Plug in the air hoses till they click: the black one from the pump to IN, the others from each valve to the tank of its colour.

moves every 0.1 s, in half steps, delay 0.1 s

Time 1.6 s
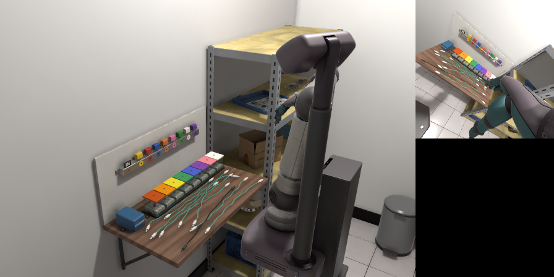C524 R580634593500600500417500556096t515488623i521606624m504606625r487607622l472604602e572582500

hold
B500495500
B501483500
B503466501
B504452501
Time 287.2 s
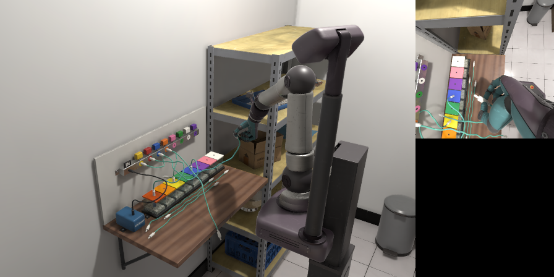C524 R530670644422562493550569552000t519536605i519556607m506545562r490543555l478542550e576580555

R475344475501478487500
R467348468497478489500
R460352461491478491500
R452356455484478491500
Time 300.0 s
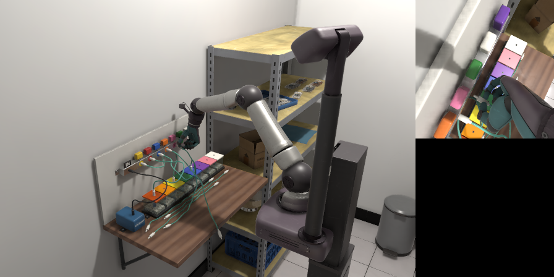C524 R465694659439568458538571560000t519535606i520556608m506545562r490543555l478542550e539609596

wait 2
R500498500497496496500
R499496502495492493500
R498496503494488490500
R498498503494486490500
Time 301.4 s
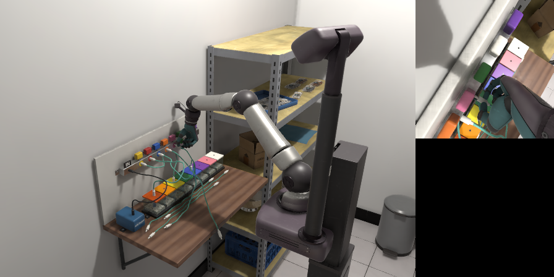C524 R464694661447569451538571560000t518535606i520556608m506545562r490543555l478542550e536615600

Rt503511495i501489493
Rt504512494i501487492
Rt504514493i500486490
Rt504516491i502485489
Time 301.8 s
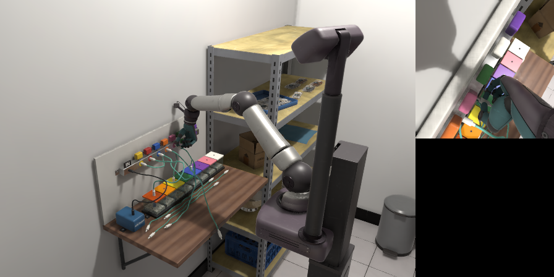C524 R462694661447569452538571560000t518535606i519556608m506545562r490543555l478542550e535616601

hold
hold
hold
R497498501
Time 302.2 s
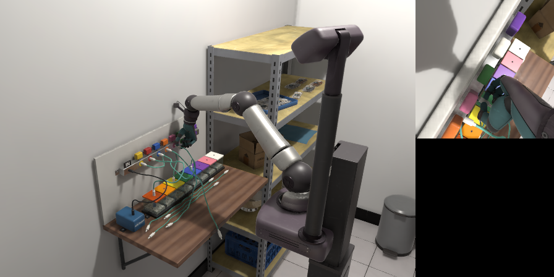C524 R462694661447569452538571560000t519535606i519556608m506545562r490543555l478542550e535617601

R495498504
hold
hold
R496498503
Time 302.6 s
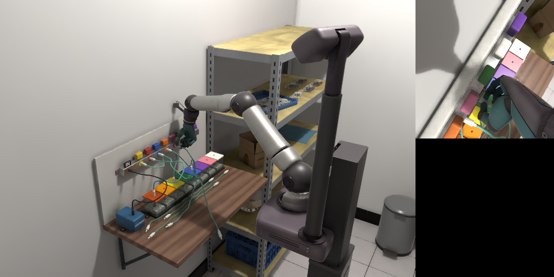C524 R462694662447569451538571560000t518535606i519556608m506545562r490543555l478542550e535617601

hold
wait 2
R499498502503506504500t504520488i504482486
R499498502505514507500i504481486
R499496502508520511500t504521487
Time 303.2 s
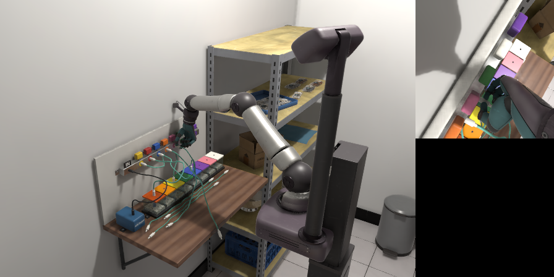C524 R461694662447569452538571560000t518535606i519556608m506545562r490543555l478542550e535617601

R496496503508520511500
R494494506507516508500
R491494509
R487492511
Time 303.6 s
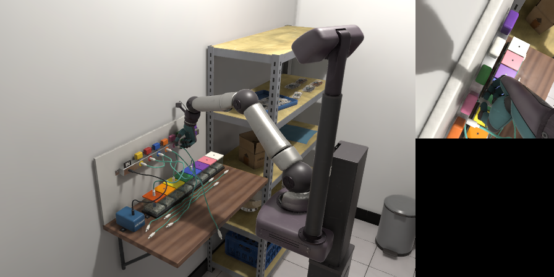C524 R461694662439568459540571558000t518536606i519556608m506545562r490543555l478542550e536614599

R486492513
R483490514
R482490515
R487490511
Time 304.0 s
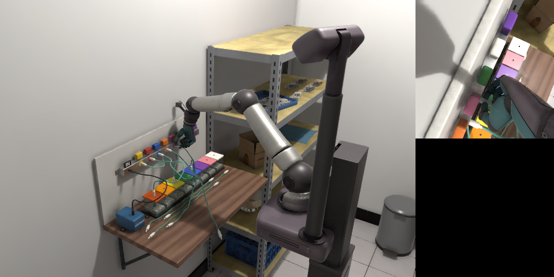C524 R459694663438568461541570558000t517536606i518556608m506545562r490543555l478542550e535614599

Rt504520486
hold
hold
hold
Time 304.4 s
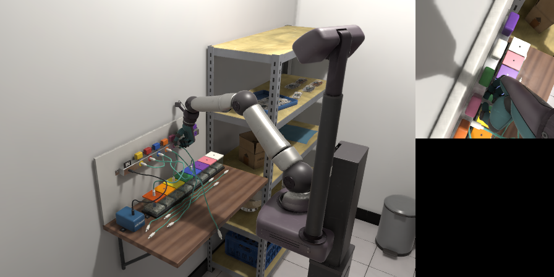C524 R459694663438568461541571558000t515537606i518557609m506545562r490543555l478542550e535615599

R499490502
R505490498
R506490497
hold
hold
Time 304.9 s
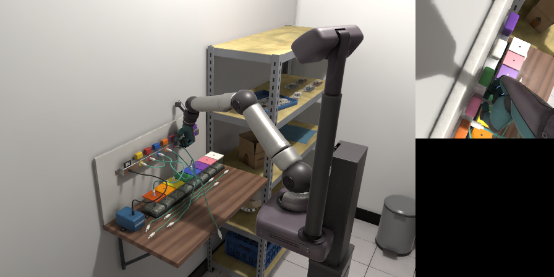C524 R459693663438568461541571558000t515537606i518557609m506545562r490543555l478542550e535614599

hold
hold
Rt503515490i503484489
Rt501505497i501494497
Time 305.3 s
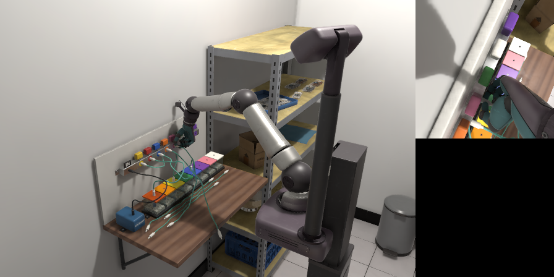C524 R459693663438568461541571558000t516537606i518557609m506545562r490543555l478542550e536613598

Rt500499500i500501500
R503494499t500496500i499502499
Rt500494501i500504499
Ri499505498m500499505r500498504l500499504
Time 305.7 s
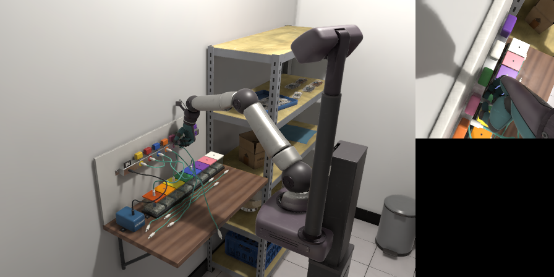C524 R459692663437568461540571558001t516536606i518560610m506545562r490543555l478542550e536613598

Rt501497500i500504498m500498507r500499503l500499503
Ri500501499m500499508r500498507l501498506
Rt501499500m500500506r500499504l500499502
Rm500500505l501498503
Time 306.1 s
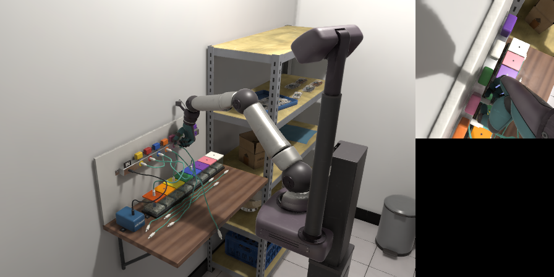C524 R459692663437568461540570558008t517531606i518564607m506543569r490541560l478540554e536613598

R504500497i500499500m500500502r500500502l501499503
R511500492m500500502
R519502486r500500502
R526504482498502499500r500500502l500500501
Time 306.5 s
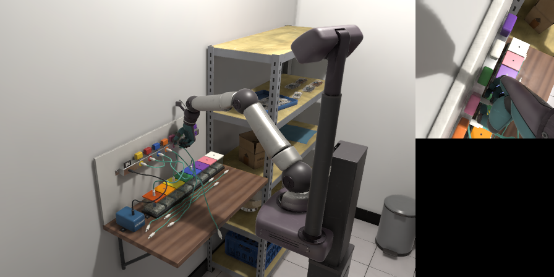C524 R460693663438568461540570558008t517531606i518563608m506543573r490541564l479539558e536613598

R530506480
R522504485
hold
Rr500500501
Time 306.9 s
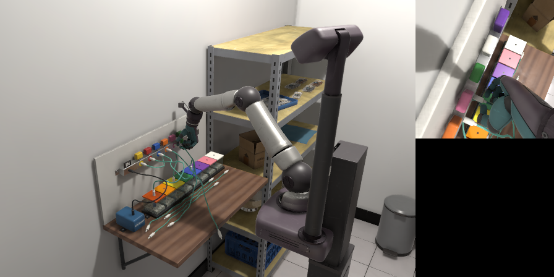C524 R463693660437568461541571557008t517531607i518563608m506543574r490541565l479539559e538610596

hold
hold
R510488503t500498500i499502500
R518478505
R529466505505494498500i500502500
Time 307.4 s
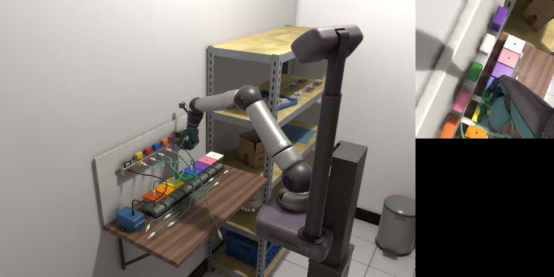C524 R464694660438568461541571557008t517530606i518564608m506543574r490540566l479539559e538609596

R536460497514486496500
R537462484525474491500
R535470467536462488500
R532478447543454485500
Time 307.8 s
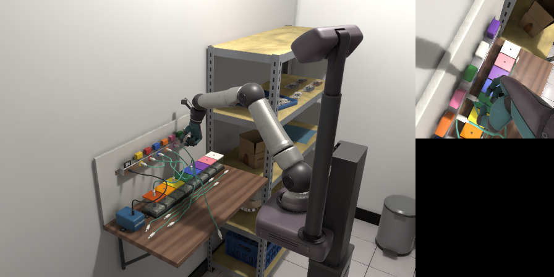C524 R469689661441571462539567563011t517529606i518566608m506543574r490540566l479539559e541605593

R532484431545448482500
R533488420544446479500
R535490414543446476500
R534496411541444475500
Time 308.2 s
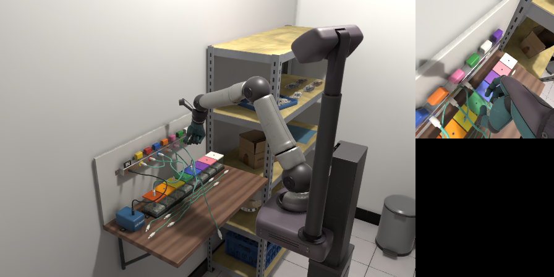C524 R474686652456583466525547584011t517529606i518566608m506543574r490540566l479539559e545596582

R535500409540444474500
R535506409537442475500
R536512408534442473500
R537520406532440472500
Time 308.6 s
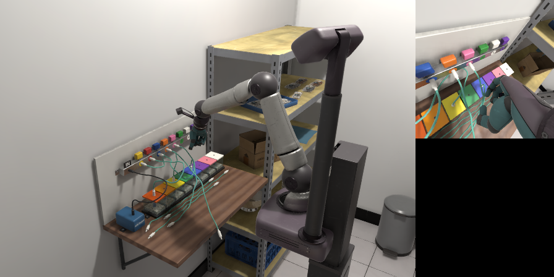C524 R480687639477594476503526597011t517529607i518566608m506543574r490540566l479539559e549589570

R538526407528440470500
R540532408526438471500
R541538406521436471500
R543544407518436471500
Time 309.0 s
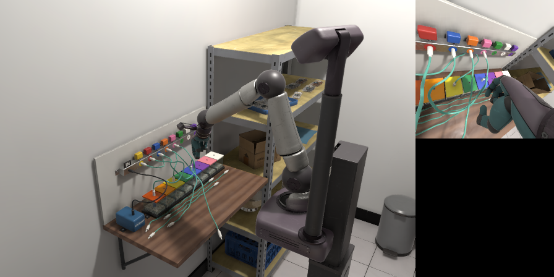C524 R486690626497599487475512596011t517529607i518566608m506543574r490540566l479539559e553585560

R546550406516434472500
R547556407510432474500
R547558407507432474500
R550560407501430478500
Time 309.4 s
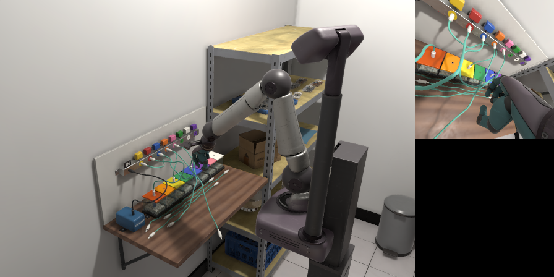C524 R493698612514599499446509583011t517529607i518566608m506543574r490540566l479539559e557583555

R551562405499430481500
R553562406494430485500
R552564408492428489500
R551566409488428493500
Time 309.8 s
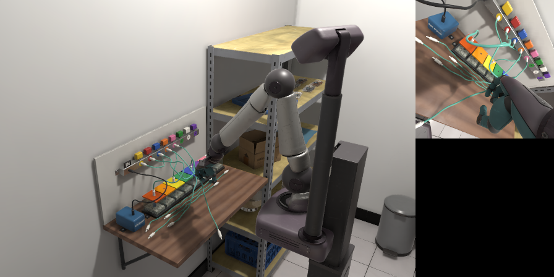C524 R500707598525597507421516559011t517529607i518566608m506543574r490540566l479539559e559583554

R551570414486428497500
R547570425485430503500
R541570436483430506500e480520576
R532568451481430513500e470528591
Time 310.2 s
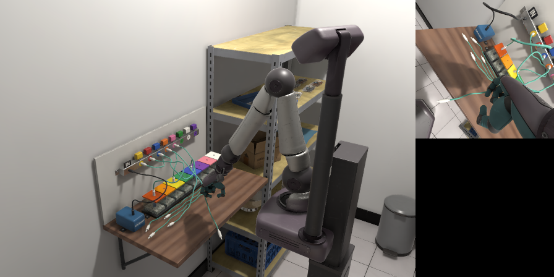C524 R508717586525596510405521524011t517529607i518566608m506543574r490540566l479539559e559583558

R526570462481430517500e459540601
R519570474481432521500
R515572485482434524500
R510566494485442523500
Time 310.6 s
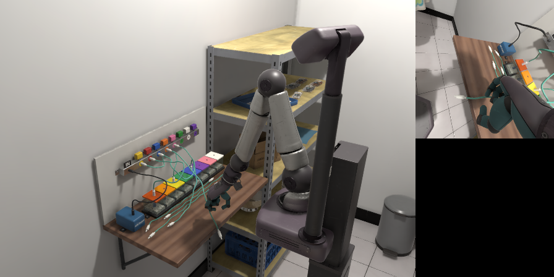C524 R511728579514599509402515487011t517529607i518566608m506543574r490540566l479539559e554588572

R508556498487450523500
R505538498493466517500
hold
R504508500
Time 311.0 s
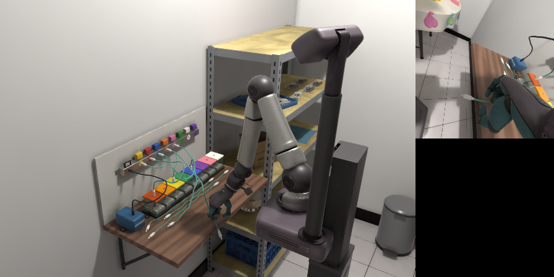C524 R512737578501600504409502459011t517529607i518566608m506543574r490540566l479539559e548598587

R503502499499498502500
hold
hold
R503518483504498505500
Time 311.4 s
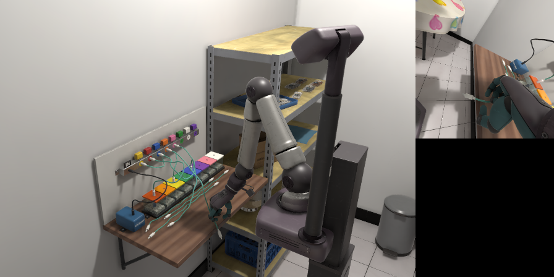C524 R512738578499600503410500456011t517529607i518566608m506543574r490540566l479539559e547599589

R502538467511498509500
R505556455516496509500
R504562456518496508500
R504558472517496507500
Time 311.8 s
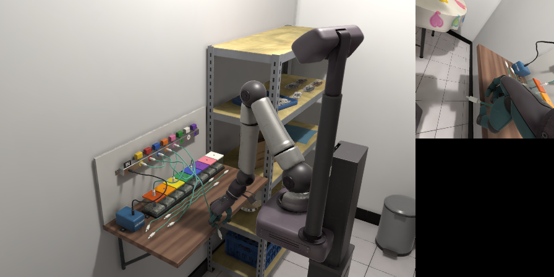C524 R512743574495600508411499455011t517529607i518566608m506543574r490540566l479539559e542603591

R501550489
R500534500
R501520503
hold
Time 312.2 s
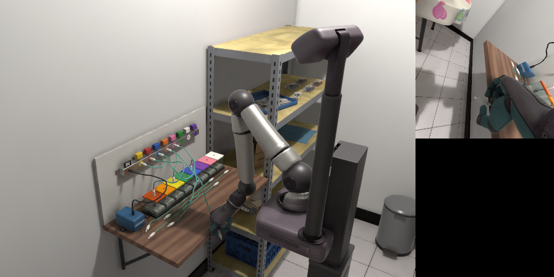C524 R512751572492599513411499454011t517529607i518566608m506543574r490540566l479539559e531612593

hold
hold
R500502500500496504500
R500504500499492511500
R501506498497490517500
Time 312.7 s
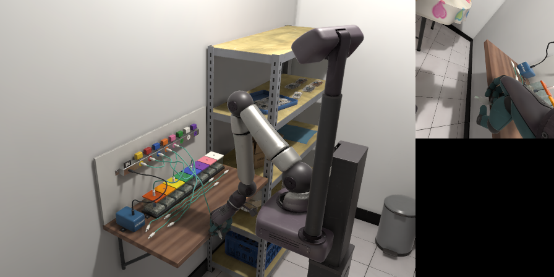C524 R512751572491599514412499453011t517529607i518566608m506543574r490540566l479539559e530614593

R501506498495488520500
hold
hold
hold
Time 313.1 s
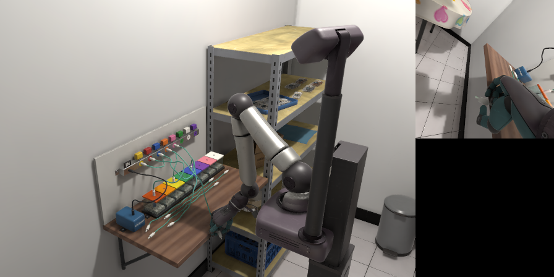C524 R511752572482598511415490449011t517529607i518566608m506543574r490540566l479539559e531618598

Rm500501500
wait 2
Rt500505500i500495500
Rm500499500
Ri500495500
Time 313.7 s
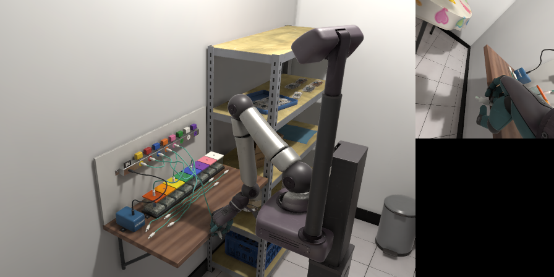C524 R511752572480597511415489448010t517530607i518565608m506544574r490540566l479539559e531619599

Ri501495500
Ri501495500
Rt501497500i501495500
Rt501499499i500499499
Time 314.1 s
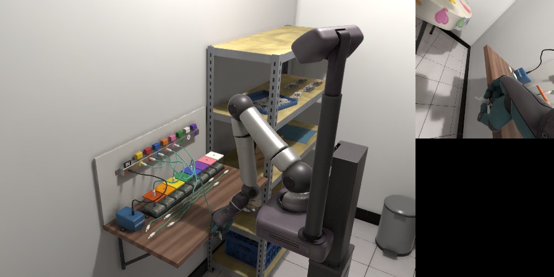C524 R511752572480597511415489448002t517534607i519558608m506543574r490540566l479539559e531619599

Rt501506497i501495497m500500498r500500498l500501499
Rt501514493i502490493m500500497r500500497l501501498
Rt502516492i503486491m500500497l501500497
Rm500500497r500500497l501500497
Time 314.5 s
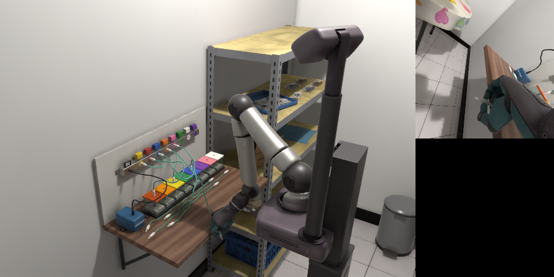C524 R511752572480597511415489448000t518534605i519556607m506543573r490541565l479539558e531619599

Rt502515492i503485491m500500497r500500497
Rm500500497l500500498
Rm500500497r500500497l500500498
Rm500500497l500500498
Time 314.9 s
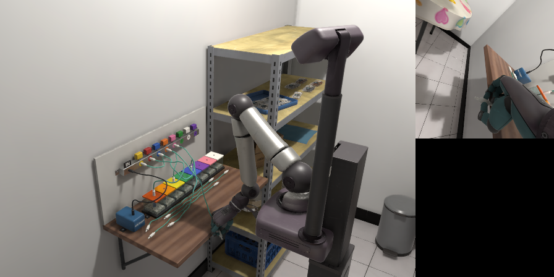C524 R511752572480597511415489448000t518535606i519556608m506543569r491540561l479539555e531619599

hold
Rm500500497r499501497l500501498
R502490501
R502474501
R495456504503498506500i504484490m500501498r500501499l500501499
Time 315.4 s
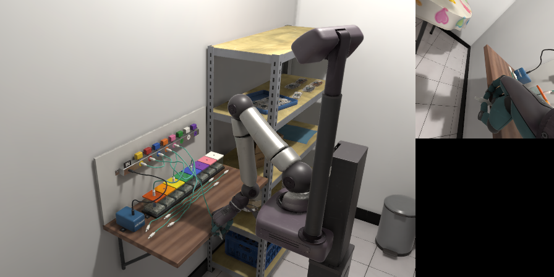C524 R511752572481597511415489448000t518535606i519556608m507544565r490541557l479540552e531619599

R486442513506496517500
R470432525513494530500
R451422542518494538500m500501500r500501499l500501500
R436414553524494543500
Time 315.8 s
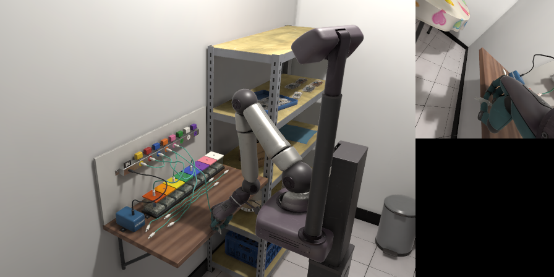C524 R509745573474596513417485446000t518535606i519556608m507544563r490542557l478541551e536612597

R425410561527494545500
R420408565530494544500
R416410568533494544500
R414414567535494540500
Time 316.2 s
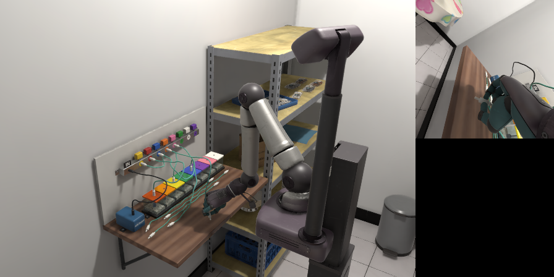C524 R497731582453585523424474441000t518535606i519556608m507545563r490543556l478542551e541606594

R413420568539496538500
R411428569542496535500
R408438570543496533500
R405450571545496530500
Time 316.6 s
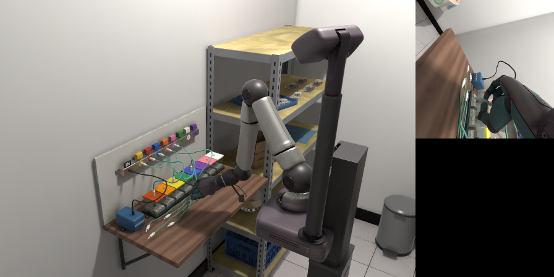C524 R483719593437568537431472434000t518535606i519556608m507545563r490543556l478542551e543602590

R404464572546496528500
R403476571548494525500
R403488571549494523500
R401498575547494519500
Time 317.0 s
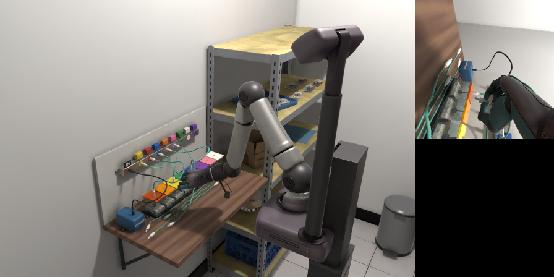C524 R468711604427548549436478426000t518535606i519556608m507545563r490543556l478542551e539604590

R398508576540494518500t502517490i504484489
R409518568530496512500
R431528549
R458528529
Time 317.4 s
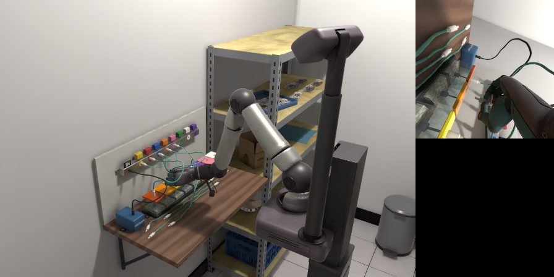C524 R452711616421529555441489420000t518535606i519556608m507545563r490543556l478542551e532613593

R481520514503500502500
R494508506
hold
hold
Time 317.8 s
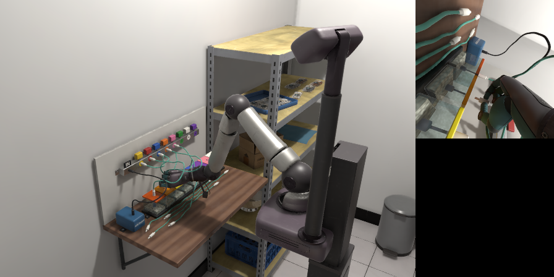C524 R447715620421526555441492420000t518535606i519556608m507545563r490543556l478542551e528618595

hold
hold
hold
hold
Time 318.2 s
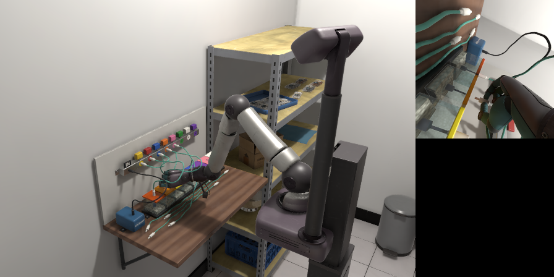C524 R447715620421526555441492420000t518535606i519556608m507545563r490543556l478542551e528618595

R503506499502500497500
R504512497505498496500
R504514497
R503512499
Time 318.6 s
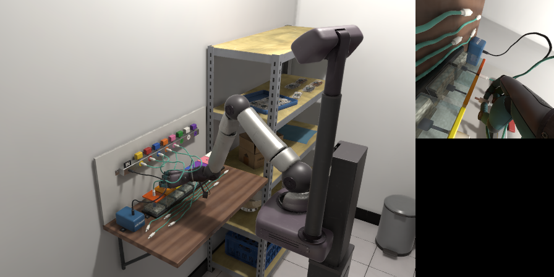C524 R447716620421526556441493420000t518535606i519556608m507545563r490543556l478542551e528618595

R503510499501500498500
R501510498
R501510498
R501510498
